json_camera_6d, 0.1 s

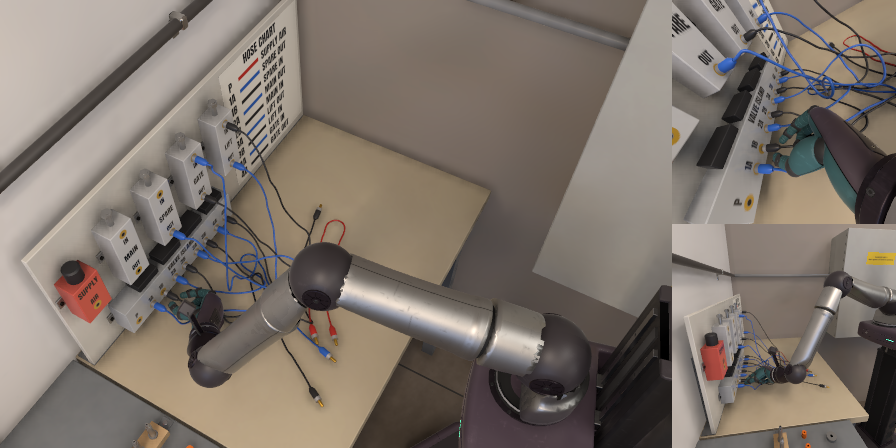R -321 158 1401, -77 -10 63, 57 -54 62, 7, tips 15 31 124, 15 63 125, 7 43 69, -10 41 61, -22 40 56. Base. Camera 1280, 0 -59 -80
{"arm": {"position": [-0.321, 0.158, 1.401], "rotation": [-0.274, -0.837, -0.473, 0.571, -0.538, 0.620], "gripper": 0.007, "thumb": [0.015, 0.031, 0.124], "index": [0.015, 0.063, 0.125], "middle": [0.007, 0.043, 0.069], "ring": [-0.010, 0.041, 0.061], "little": [-0.022, 0.040, 0.056]}, "base": [0.000, 0.000, 0.000]}

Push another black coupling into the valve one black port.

{"arm": {"position": [-0.320, 0.158, 1.401], "rotation": [-0.213, -0.843, -0.493, 0.569, -0.517, 0.640], "gripper": 0.008, "thumb": [0.015, 0.030, 0.124], "index": [0.015, 0.062, 0.125], "middle": [0.007, 0.044, 0.072], "ring": [-0.010, 0.041, 0.064], "little": [-0.022, 0.040, 0.058]}, "base": [0.000, 0.000, 0.000]}
